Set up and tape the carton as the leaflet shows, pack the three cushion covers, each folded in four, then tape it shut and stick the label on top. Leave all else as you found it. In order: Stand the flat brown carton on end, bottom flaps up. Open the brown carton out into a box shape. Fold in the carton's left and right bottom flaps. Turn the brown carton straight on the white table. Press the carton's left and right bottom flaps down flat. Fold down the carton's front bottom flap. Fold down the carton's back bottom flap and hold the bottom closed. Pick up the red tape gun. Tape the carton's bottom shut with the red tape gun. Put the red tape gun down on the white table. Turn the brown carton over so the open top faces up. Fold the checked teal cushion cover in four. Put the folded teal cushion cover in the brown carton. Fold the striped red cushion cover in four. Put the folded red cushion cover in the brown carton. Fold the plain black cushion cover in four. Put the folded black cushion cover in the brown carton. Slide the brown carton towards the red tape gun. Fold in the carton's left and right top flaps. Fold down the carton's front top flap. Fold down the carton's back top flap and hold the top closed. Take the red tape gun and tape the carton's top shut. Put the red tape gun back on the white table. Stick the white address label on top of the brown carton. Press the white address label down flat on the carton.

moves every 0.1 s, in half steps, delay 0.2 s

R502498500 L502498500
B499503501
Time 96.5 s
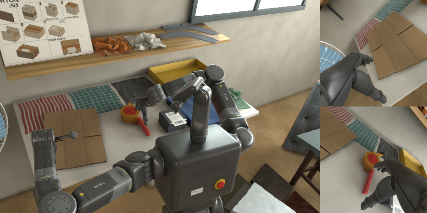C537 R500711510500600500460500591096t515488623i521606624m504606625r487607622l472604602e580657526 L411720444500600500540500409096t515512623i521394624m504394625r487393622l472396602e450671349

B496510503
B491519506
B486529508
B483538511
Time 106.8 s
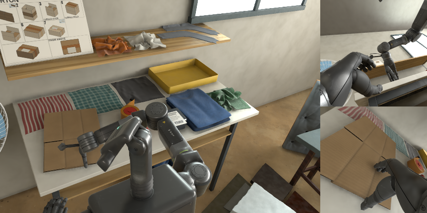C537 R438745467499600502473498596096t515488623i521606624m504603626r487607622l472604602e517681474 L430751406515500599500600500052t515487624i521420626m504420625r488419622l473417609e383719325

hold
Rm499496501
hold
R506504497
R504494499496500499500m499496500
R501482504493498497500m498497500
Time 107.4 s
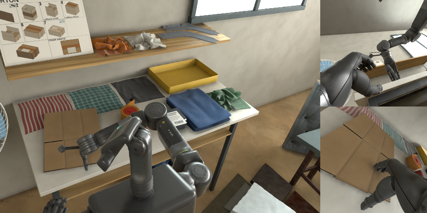C537 R439745465500600502475498597096t515488623i521606624m504605626r487607622l472604602e516681474 L430751406515500599500600500052t515487624i521420626m504420625r488419622l473417609e383719325

R496466513489496498500m499500500
R494456521490496500500m500504499
R500468535490496502500m501504499
R507486548489496504500m501503499
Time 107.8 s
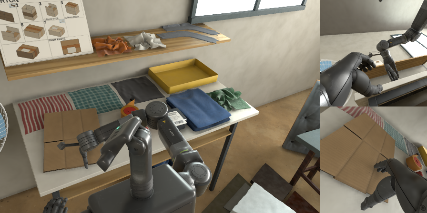C537 R439742466501600497473503596096t515488623i521606624m503602626r487607622l472604602e517679474 L430751406515500599500600500052t515487624i521420626m504420625r488419622l473417609e383719325

R512498557489498506500
R516500556491498508500
R520498555493498507500
R522498555495500505500
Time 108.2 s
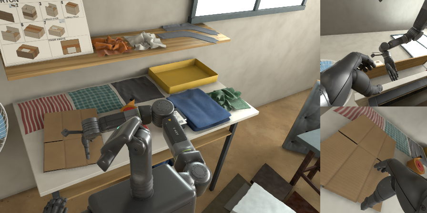C537 R439738477498599489470510595096t515488623i521606624m504606625r487607622l472604602e526680478 L430751406515500599500600500052t515487624i521420626m504420625r488419622l473417609e383719325

R522498553495500505500
R521500551495500505500
R517510548497500505500
R513520538
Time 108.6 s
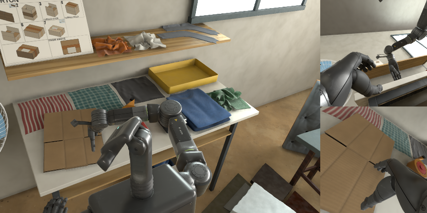C537 R443738488494599484469513594096t515488623i521606624m504606625r487607622l472604602e534681480 L430751406515500599500600500052t515487624i521420626m504420625r488419622l473417609e383719325

R508524523
R503522508
R502514502
hold
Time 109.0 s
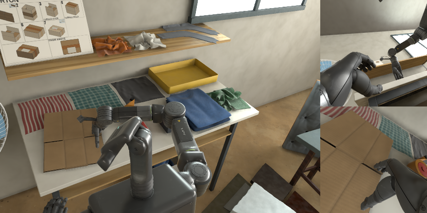C537 R445742495493598483469514594096t515488623i521606624m504606625r487607622l472604602e536684481 L430751406515500599500600500052t515487624i521420626m504420625r488419622l473417609e383719325

R504510499m500502501
hold
hold
R506510491m500503501
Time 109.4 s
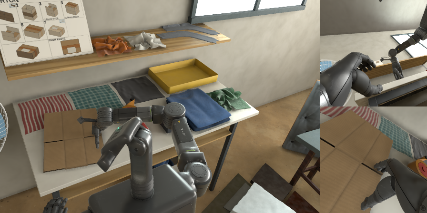C537 R445743495492599485469512594096t515488623i521606624m504605625r487607622l472604602e536684481 L431751406515500599500600500052t515487624i521420626m504420625r488419622l473417609e383719325

R509510484494502499500
R513508479m500502501
R512508477496502499500
R514508477496504499500m499495501
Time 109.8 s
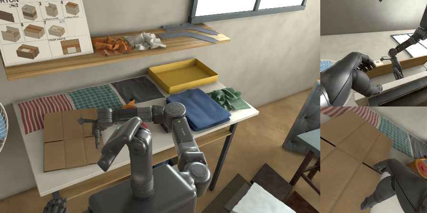C537 R446742494492599485469512594096t515488623i521606624m505609625r487607622l472604602e537684481 L431751406515500599500600500052t515487624i521420626m504420625r488419622l473417609e383719325

R514508475m498491502
R514506475m498489502
R510504478496502499500m498491502
R508504486m499491502
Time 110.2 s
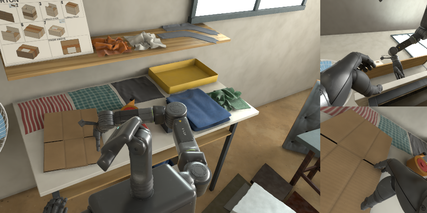C537 R448743489492599485471512595096t515488623i521606624m505612624r487607622l472604602e538684481 L430751406515500599500600500052t515487624i521420626m504420625r488419622l473417609e383719325

R504504491496502499500m499492502
Rm499492502
Rm499491502
hold
